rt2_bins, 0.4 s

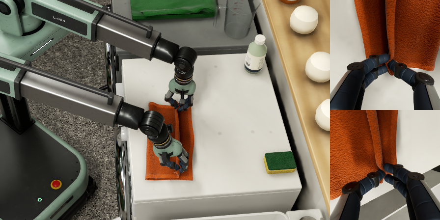R 758 148 891, 32 22 -92, 76 52 39, 0, tips 0 -8 146, 12 5 148, -12 6 147. L 611 342 891, 0 0 -100, -83 -57 0, 0, tips 0 13 144, 12 0 145, -12 -2 145. Camera 1236 -638 2414, -34 49 -80, 78 62 5

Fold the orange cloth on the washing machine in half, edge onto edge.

0 129 128 127 128 128 128 255 128 128 128 128 128 128 128 128 128 128 128 127 128 128 128 255 128 128 128 128 128 128 128 128 128
